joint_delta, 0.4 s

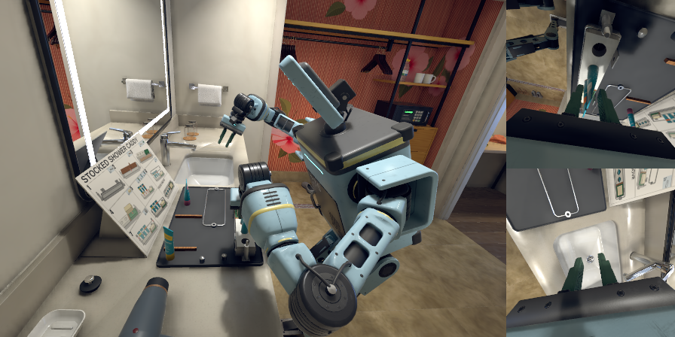R joints 124 76 -74 124 -93 93 -39, 459 -361 209, 41 0 -91, 91 -5 41, 28. L joints 98 42 -62 125 -88 85 -13, 400 83 115, -2 -44 -90, 100 -5 0, 28. Torso joints 404. Base. Camera 509 704 567, -17 -90 -41, -99 15 8

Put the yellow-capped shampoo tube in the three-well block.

L531489521489535524500513 B500500500
